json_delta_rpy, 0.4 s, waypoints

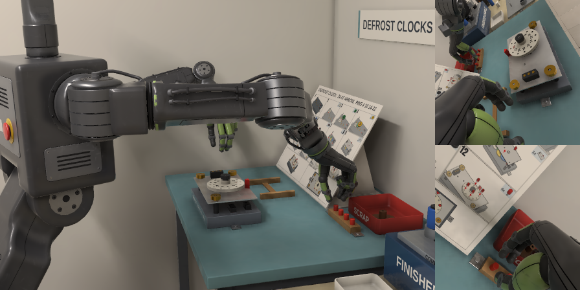R 655 -190 57, 2 1 -100, 96 -29 1, 19, tips 15 30 124, 24 64 126, 6 64 125, -10 40 66, -21 39 60. L 567 192 130, 1 0 -100, 9 100 0, 47, tips 15 -16 124, 23 -78 126, 6 -78 125, -10 -41 66, -22 -39 60. Base. Camera -305 -1091 514, 54 80 -24, 82 -57 -3

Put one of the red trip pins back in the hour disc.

{"right": {"position": {"x": 2.1, "y": 3.1, "z": -22.5}, "grip": 0.21, "thumb": {"thumb_x": 0.2, "thumb_y": -0.1, "thumb_z": 0.4}, "index": {"index_x": 0.0, "index_y": 0.5, "index_z": 0.4}, "middle": {"middle_x": 0.0, "middle_y": 0.1, "middle_z": 0.4}, "ring": {"ring_x": -0.3, "ring_y": 0.0, "ring_z": 0.6}, "little": {"little_x": 0.6, "little_y": -0.4, "little_z": 0.0}}, "left": {"position": {"x": 0.2, "y": 0.0, "z": -0.2}, "rotation": {"roll": -0.1, "pitch": 0.0, "yaw": 0.0}, "thumb": {"thumb_x": 0.1, "thumb_y": 0.0, "thumb_z": 0.0}, "index": {"index_x": 0.1, "index_y": -0.4, "index_z": 0.0}, "middle": {"middle_x": 0.0, "middle_y": -0.1, "middle_z": 0.0}, "ring": {"ring_x": -0.2, "ring_y": 0.0, "ring_z": -0.5}, "little": {"little_x": 0.2, "little_y": 0.0, "little_z": 0.1}}}
